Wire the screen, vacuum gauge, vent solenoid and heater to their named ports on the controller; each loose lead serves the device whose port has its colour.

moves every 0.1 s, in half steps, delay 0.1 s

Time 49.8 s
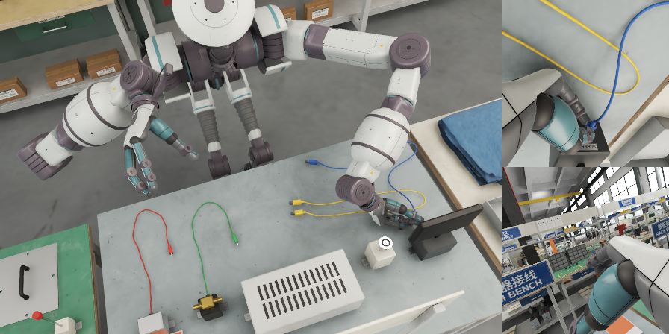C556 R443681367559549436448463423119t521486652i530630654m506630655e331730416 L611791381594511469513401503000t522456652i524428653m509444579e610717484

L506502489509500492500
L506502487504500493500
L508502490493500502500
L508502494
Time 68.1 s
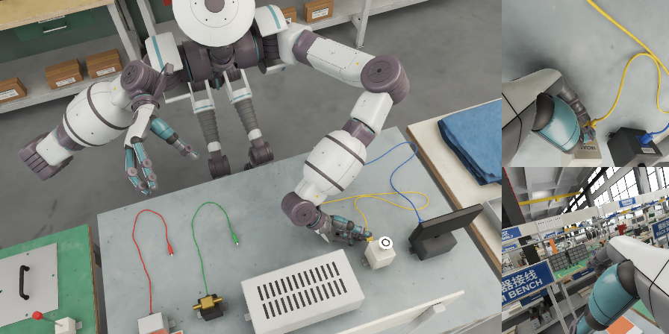C556 R443681368559549436448463423119t521486652i530630654m506630655e331730416 L569791369596510474510401497000t525455652i525428654m509444579e582710453

L508500490498500499500
L500500487486502510500
L503502499503500499500
hold
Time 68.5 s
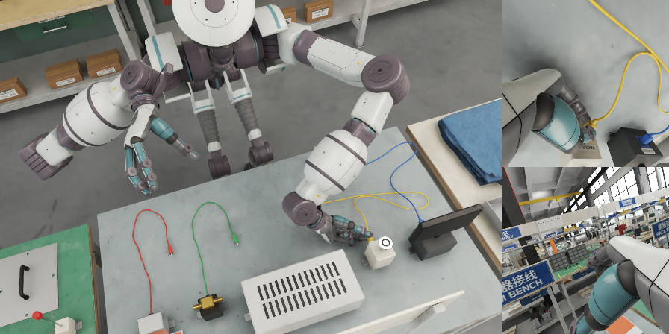C556 R444681368559549436448463423119t521486652i530630654m506630655e331730416 L570791369596511474511401498000t524455652i525428654m509444579e583711453

hold
hold
Lt502470488
hold
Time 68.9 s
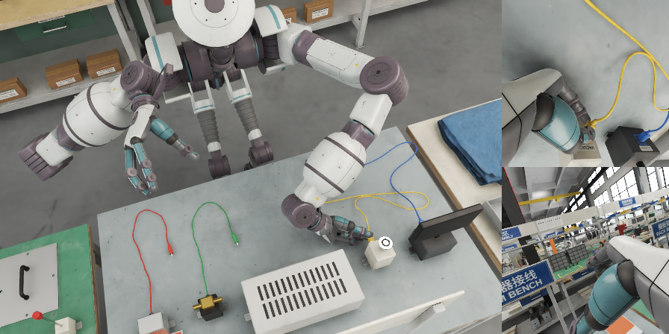C556 R443681367559549436448463423119t521486652i530630654m506630655e331730416 L570791369596510475509401495000t524455652i525428654m509444579e582711453

L501502498
L500502500
L501502504
L499502508
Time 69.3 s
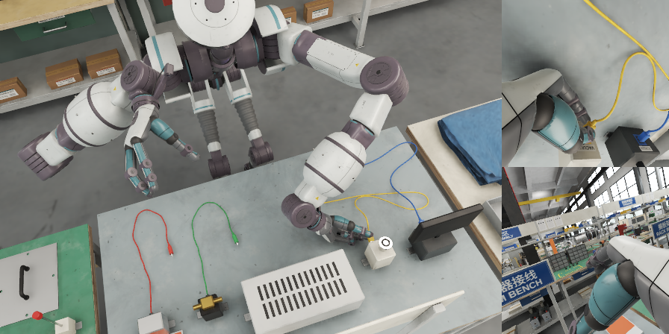C556 R443681367559549436448463423119t521486652i530630654m506630655e331730416 L570791369596510475509400495000t523456652i525428654m509444579e582710453

L497502509
hold
hold
hold
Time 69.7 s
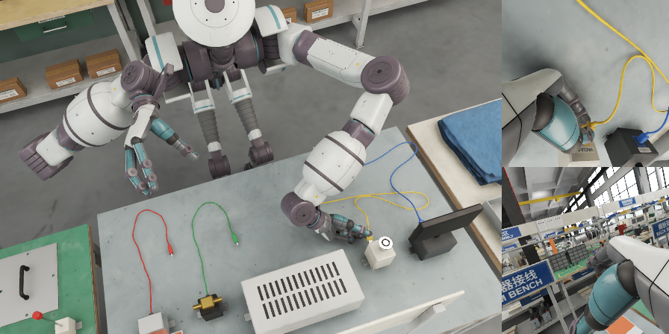C556 R443681367559549436448463423119t521486652i530630654m506630655e331730416 L569791370596510475509401495000t522456652i525428654m509444579e583710453

L504500501498494499500
L505502504496488499500
L506502502496484501500
L504502499496480501500
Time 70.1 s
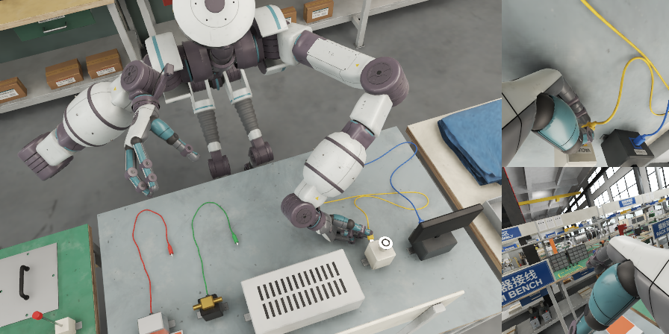C556 R443681367559549436448463423119t521486652i530630654m506630655e331730416 L570791371598510482510400498000t522456652i525428653m509444579e582711452

L505502498494482500500e486504487
L501504496496488501500
L501504496498494499500t506469486i505530485
hold
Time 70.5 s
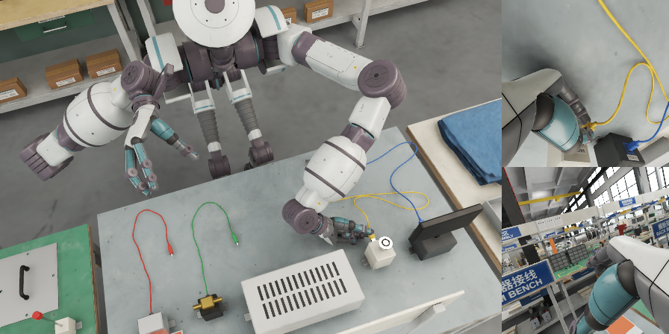C556 R443681367559549436448463423119t521486652i530630654m506630655e331730416 L571791371599510491510401502000t521456652i525429653m509444579e580712451

hold
hold
L501504498498498499500
L501504496494498498500
L500504494494498498500
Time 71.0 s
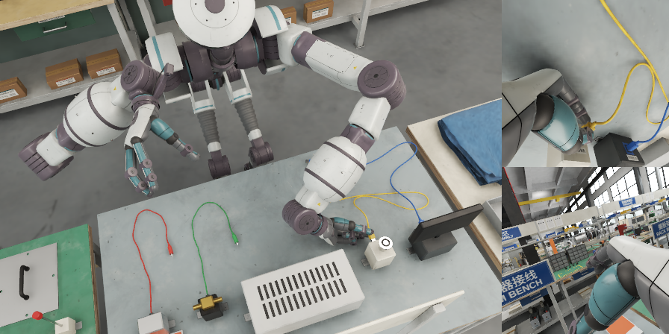C556 R443681367559549436448463423119t521486652i530630654m506630655e331730416 L571791371599510491510401503000t521456652i525429653m509444579e580712451

hold
L502506494498500499500
hold
L504506495
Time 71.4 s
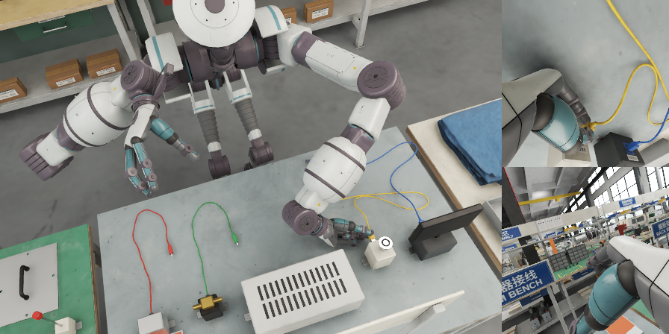C556 R443681367559549436448463423119t521486652i530630654m506630655e331730416 L571791370599510491511401505000t521456652i525429653m509444579e580712451

L502506494
L502504494
L502504494
L502506494
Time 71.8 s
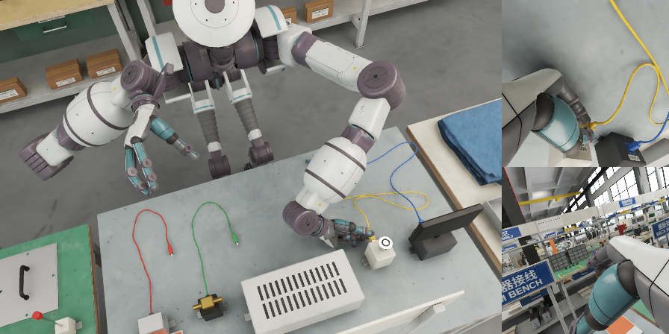C556 R443681367559549436448463423119t521486652i530630654m506630655e331730416 L571791369599511492511401505000t521456652i525429653m509444579e580713450

L502506494
L500502500500500500500
hold
hold
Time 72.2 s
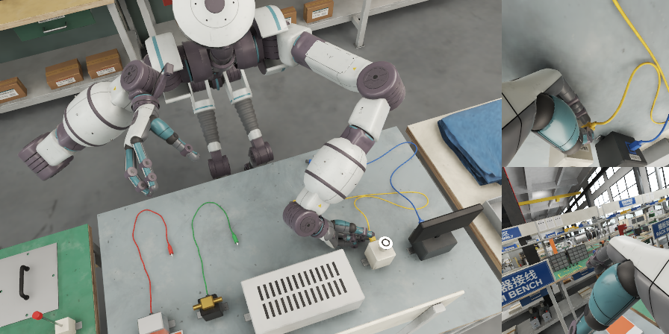C556 R443681367559549436448463423119t521486652i530630654m506630655e331730416 L571791369599511492512401504000t521456652i525429653m509444579e580713450

hold
hold
L503504499t507469487
hold
L500506500499500496500
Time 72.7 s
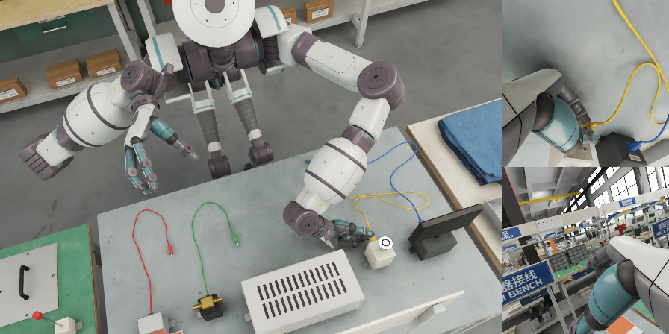C556 R443681367559549436448463423119t521486652i530630654m506630655e331730416 L571791369599511492511401505000t522456652i525429653m509444579e580713450

L500508500
L499508497
L496508494
L492508493
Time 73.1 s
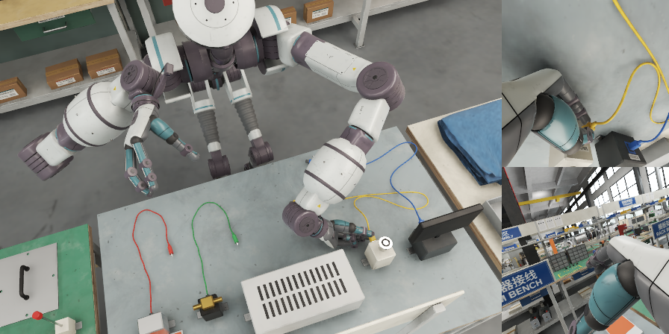C556 R443681368559549436448463423119t521486652i530630654m506630655e331730416 L571791369599510492510401505000t522456652i525429653m509444579e580713450

L488508492
L489508494501500496500
L497510497506500494500
L503512497509500492500t507467486i505529486
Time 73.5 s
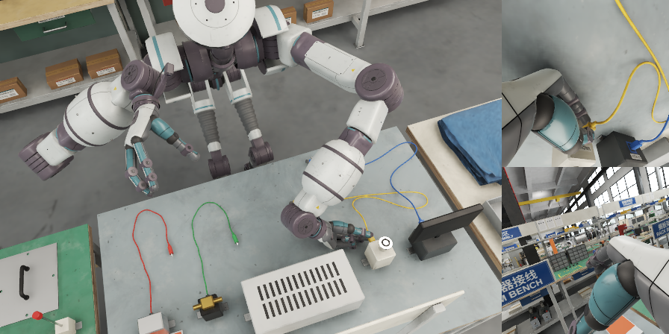C556 R443681368559549436448463423119t521486652i530630654m506630655e331730416 L570791368599509492509400502000t522457652i525429653m509444579e578714448

L507512498510502491500
L501502498498500499500
hold
hold
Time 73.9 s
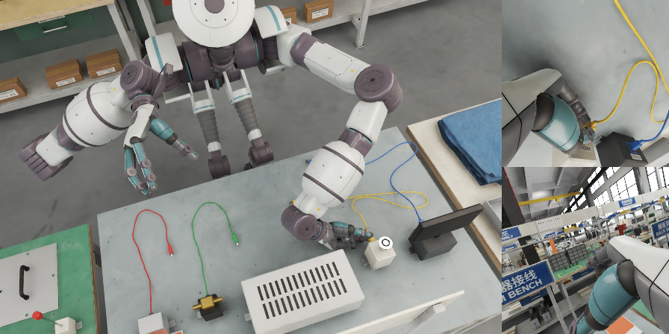C556 R444681367559550437448463423119t521486652i530630654m506630655e331730416 L570791368599511493511401502000t523456652i525429653m509444579e579714449

hold
hold
hold
L495502496509502492500
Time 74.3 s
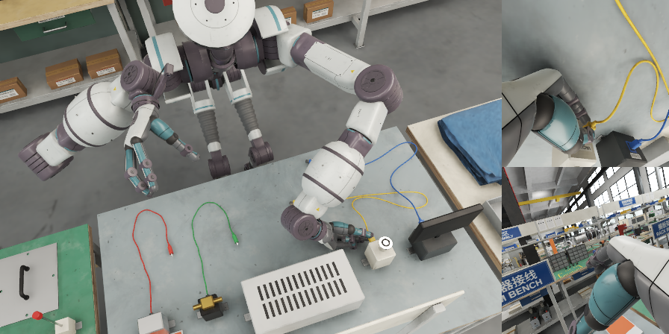C556 R444681367559549436448463423119t521486652i530630654m506630655e331730416 L570791368599509493509400501000t523456652i525429654m509444579e578714448

L494502494517502487500
L500504494518500485500
L506506496513502486500
L505508498503504491500
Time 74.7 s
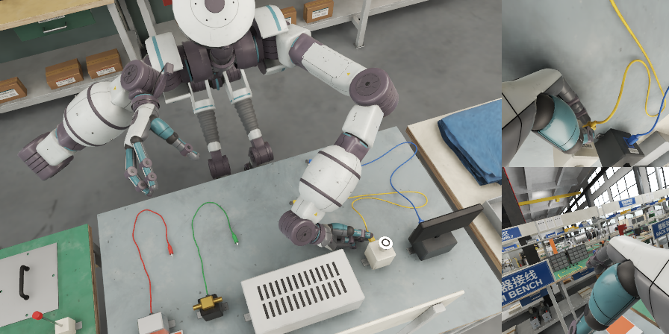C556 R443681368559549436448463423119t521486652i530630654m506630655e331730416 L569790368600506494506400492000t523456652i525429654m509444579e574715445

L501508496492504497500
L498508495487504502500
L496506492482502502500
L500504494478502507500e519492517
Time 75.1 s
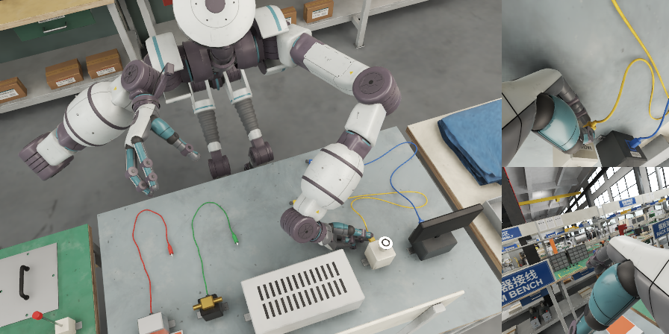C556 R444681368559549436448463423119t521486652i530630654m506630655e331730416 L569791368599510493510400500000t524456652i525429654m509444579e577715448

L508502496480502510500
L506500494496502501500t504468486
L503500492512500489500
L499500489518500483500
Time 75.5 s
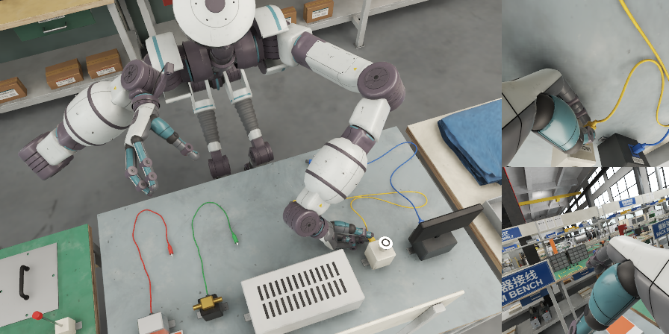C556 R443681368559549436448463423119t521486652i530630654m506630655e331730416 L570791368599510493510401502000t524456652i525429654m509444579e579714449

L498502489518502485500
L503502491507502492500t502468486
L505504491497502497500
L505506491494502498500
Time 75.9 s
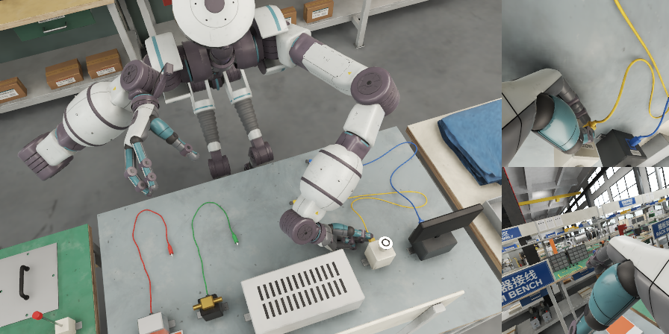C556 R443681368559549436448463423119t521486652i530630654m506630655e331730416 L570791367599509493509400498000t523456652i525428654m509444579e576714447

L505504491
hold
hold
L510504484
L514504477
